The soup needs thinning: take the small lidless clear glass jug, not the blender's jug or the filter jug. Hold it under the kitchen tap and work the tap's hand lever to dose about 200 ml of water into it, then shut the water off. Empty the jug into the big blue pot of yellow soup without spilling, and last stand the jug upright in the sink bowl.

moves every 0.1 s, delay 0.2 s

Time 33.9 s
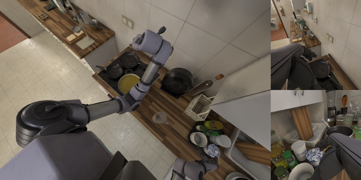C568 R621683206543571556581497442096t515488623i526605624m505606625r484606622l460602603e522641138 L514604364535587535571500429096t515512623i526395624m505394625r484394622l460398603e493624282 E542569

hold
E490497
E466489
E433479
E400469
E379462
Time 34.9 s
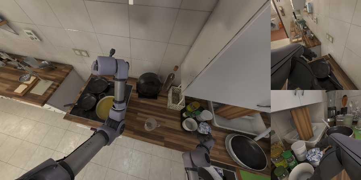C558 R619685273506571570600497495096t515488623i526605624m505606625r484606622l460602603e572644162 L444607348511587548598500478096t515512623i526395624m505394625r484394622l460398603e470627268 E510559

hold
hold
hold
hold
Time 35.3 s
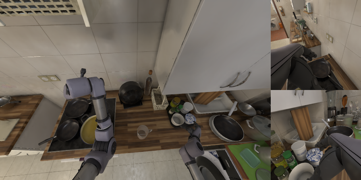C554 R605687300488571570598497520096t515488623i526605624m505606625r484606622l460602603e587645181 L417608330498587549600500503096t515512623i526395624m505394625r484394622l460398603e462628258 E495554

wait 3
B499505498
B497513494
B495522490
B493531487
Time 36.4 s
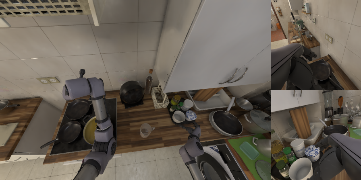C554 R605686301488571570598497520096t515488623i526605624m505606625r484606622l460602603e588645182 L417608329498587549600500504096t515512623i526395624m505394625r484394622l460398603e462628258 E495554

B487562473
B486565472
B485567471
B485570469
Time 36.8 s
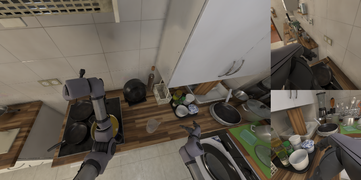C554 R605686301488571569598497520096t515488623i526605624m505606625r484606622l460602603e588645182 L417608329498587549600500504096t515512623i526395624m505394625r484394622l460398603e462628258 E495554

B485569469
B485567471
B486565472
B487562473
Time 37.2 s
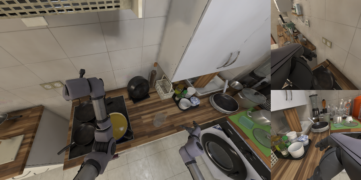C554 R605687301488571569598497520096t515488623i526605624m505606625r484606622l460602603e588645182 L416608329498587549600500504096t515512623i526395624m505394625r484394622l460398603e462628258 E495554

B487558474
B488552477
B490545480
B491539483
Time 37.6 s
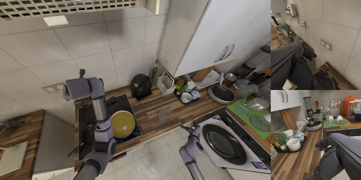C554 R605687301488571570598497520096t515488623i526605624m505606625r484606622l460602603e588645182 L416608329498587549600500504096t515512623i526395624m505394625r484394622l460398603e462628258 E495554

B493531487
B495523490
B497513494
hold
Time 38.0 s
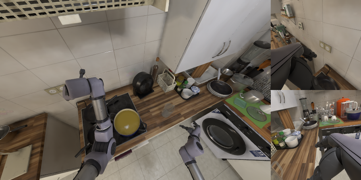C554 R605687301488571570598497520096t515488623i526605624m505606625r484606622l460602603e588645182 L416608329498587549600500503096t515512623i526395624m505394625r484394622l460398603e462628258 E495554

hold
hold
hold
hold
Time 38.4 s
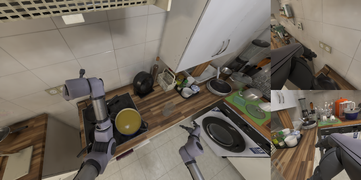C554 R605687301488571570598497520096t515488623i526605624m505606625r484606622l460602603e588645182 L417608329498587549600500503096t515512623i526395624m505394625r484394622l460398603e462628258 E495554

R492508496497496503500 L502505505499507502500t500498501i500502501m500502500r500502500l500501501
R483517491494491507500 L504510510499514504500t500495501i499505501m500506500r501506500l501504502
R473523485493485510500 L506514513499520506500t500492501i499508501m500509500r501509500l501506503
R466524483494481512500 L508516516499525507500t500490501i499510500m500510500r501510500l502507503
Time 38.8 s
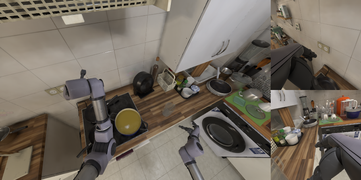C554 R603689300483572567597501524096t515488623i526605624m505606625r484606622l460602603e587645181 L417609331500587549600502497096t515511623i526396625m505395625r484395622l460399604e462629258 E495554

R462521482496481513500 L510517517499527508500t500490500i499510500m500510500r501510500l501506503
R461514484499481513500 L511516516500526508500t500489500i499510500m500511500r501510500l501506502
R463508486503482512500 L513514514502526509500t500489500i499510500m500511500r501511500l501507502
R465502488506483511500 L515513514504526509500t500489500i499510500m500511500r501511500l502508502
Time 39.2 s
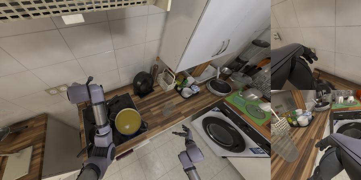C554 R587698293455571554586519547096t515488623i526605624m505606625r484606622l460602603e585644175 L421616337508589545592512462075t515499625i525409626m505407625r485408622l462406607e461633253 E495554

R467497491508485510500 L516512512505526510500t500489500i499511500m500511500r501511500l502509501
R470492493511488509500 L518511512506525510500t500497500i500501500m500501500r500505500l502509500
R472487496514490508500 L519508511508525511500t501486498i499507499m500504499r500505500l502509500
R477482499516493507500 L519506509510524511500t500501500i500502500m500502500r500502500l500499500
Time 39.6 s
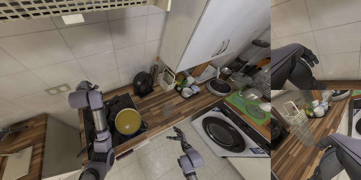C554 R571698288433558547569525568096t515488623i526605624m505606625r484606622l460602603e583642170 L428621343512588546568526431049t515486625i523421626m505421625r486421622l465418610e460638247 E495554

R484472504518498506500 L519504508512523511500t500499500i500504500m500505500r500502500l500501500
R491465508520503505500 L520501506514521511500t500494500i500504500m500502500r500501500l500502500
R497459512522506506500 L520498505516520511500t501480496i499510498m500504499
R502455513522507506500 L520496503518520511500t500499500i500501500m500501500l500501500
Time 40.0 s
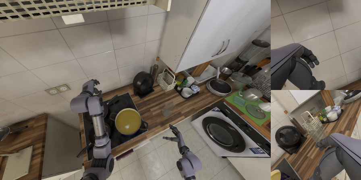C554 R562688289425539554563513577096t515488623i526605624m505606625r484606622l460602603e580641166 L436624347515583554536546419043t515483624i523424625m505424625r487424622l465421609e459642241 E495554

R505451513522508506500 L520492501520517511500t499507501i500496501l500501500
R506448513523509506500 L519489500522515510500
R507448511523510506500 L516485498523512509500
R508448509524510505500 L513483496523509508500
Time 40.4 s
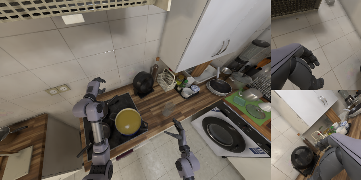C554 R563667295430512571571494571096t515488623i526605624m505606625r484606622l460602603e577642165 L445621349518569570505570429037t515478624i523426626m505425625r487424622l466424609e458646234 E495554

R511452507523511504500 L511481494523505507500
R513457507521513503500 L508479492524502506500
R517466506518517501500 L504479491523500504500
R519473506515520500500 L501478490522497502500
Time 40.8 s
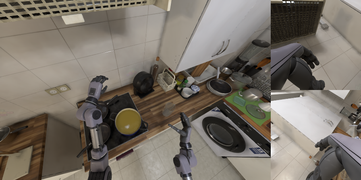C554 R568645298442482580581478554096t515488623i526605624m505606625r484606622l460602603e572644168 L450612348519545587488589456041t515481625i523425626m505425625r487424622l466424609e457649228 E495554

R519480506511522500500 L497479489520494501500
R520482506508523501500 L493478488519491499500
R520486506505524502500 L482480486516488496500
R521488506503525503500 L473481484514485494500
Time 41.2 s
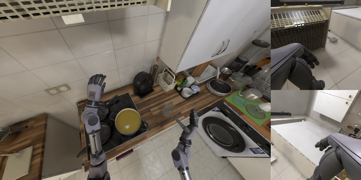C554 R577633301467465588593469522096t515488623i526605624m505606625r484606622l460602603e568648174 L450602344512516598487598485041t515481625i523425626m505425625r487424622l466424609e456651222 E495554

R520490507501525504500 L467483482512484492500
R518492508499524505500 L465483481510484491500
R517494509496524506500 L463483477510484490500e490503490
R516496509493523508500 L463482475511484490500e495502492
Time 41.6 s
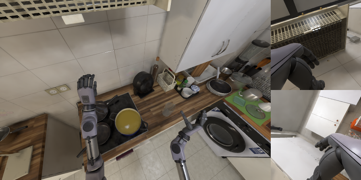C554 R587628304502461592595473487096t515488623i526605624m505606625r484606622l460602603e564651182 L437593337490497599498600503041t515481625i523425626m505425625r487424622l466424609e453653217 E495554

R513498510491522510500 L463482472511484489500e501501494
R510499511490520510500 L466482472511484489500
R506500513488517511500 L470488477508484489500
R503501514486516513500 L474497482503485487500
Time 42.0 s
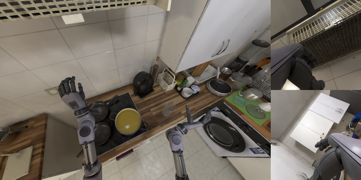C554 R595627308537473589589482458096t515488623i526605624m505606625r484606622l460602603e559654194 L421586325467486593511598519041t515481625i523425626m505425625r487424622l466424609e451654213 E495554

R500499516485513514500 L483506491497488487500
R496498518484510515500 L489512497493490487500
R491496520483507516500 L495515501489493488500
R488494521483504517500 L500518504486496489500
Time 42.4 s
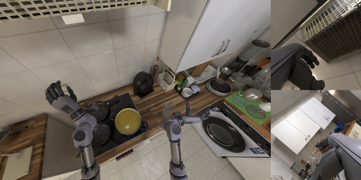C554 R596628314558501581581488442096t515488623i526605624m505606625r484606622l460602603e554655209 L411586319447492584524594524041t515481625i523425626m505425625r487424622l466424609e449654212 E495554

R482491522483501517500 L505519505484499490500
R479487523482498517500 L510519507483501490500
R474483523482494516500 L515518507481505492500
R472479523483491516500 L520517507481508494500
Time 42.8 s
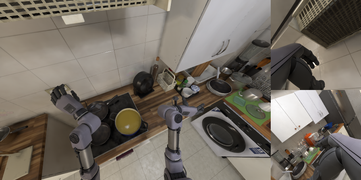C554 R590627323558535574580493441096t515488623i526605624m505606625r484606622l460602603e548652227 L411595320443519580539592506041t515481625i523425626m505425625r487424622l466424609e449654212 E495554

R473479519486490513500 L521514505483509496500
R479480514490492510500 L520509504487508497500
R488489507495495506500 L511505501492505499500
R496496502
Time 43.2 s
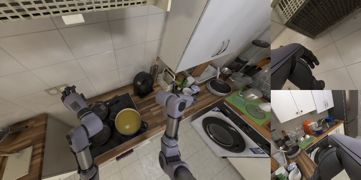C554 R578619331539561569588498452096t515488623i526605624m505606625r484606622l460602603e543645245 L420602323453543577545587479041t515481625i523425626m505425625r487424622l466424609e448654213 E495554

L500501500
hold
hold
hold
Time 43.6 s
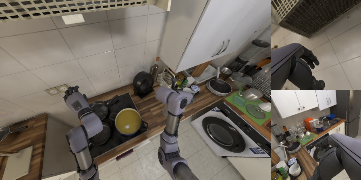C554 R576617332535564568589500454096t515488623i526605624m505606625r484606622l460602603e542643249 L421603323456547576545585474041t515481625i523425626m505425625r487424622l466424609e447653214 E495554

R501501500
hold
hold
hold
R500501500
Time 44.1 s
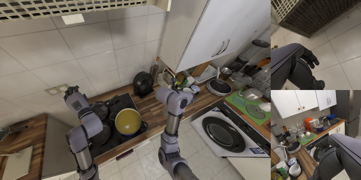C554 R576618332535564568589500454096t515488623i526605624m505606625r484606622l460602603e543643249 L421603323456547577545585474041t515481625i523425626m505425625r487424622l466424609e447653214 E495554

R500504500e500504500 L500504500e499504500
R500509500e500509501 L500509500e499509500
R500513500e500514501 L500514500e499514500
R500517500e500518501 L500517500e499518500
R500521500e500521500 L500521500e500521499
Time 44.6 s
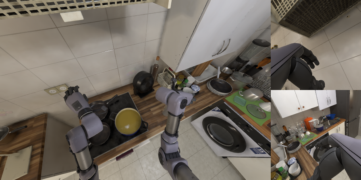C554 R576618332535564568589500454096t515488623i526605624m505606625r484606622l460602603e543642249 L421604323456547577545585474041t515481625i523425626m505425625r487424622l466424609e447653214 E495554

R500525500e500523498 L500525500e501522497
R500525500e501522498 L501526500e501522497
R500524500e501522498 L500524500e500521498
R500522500e500521499 L500522500e499521499
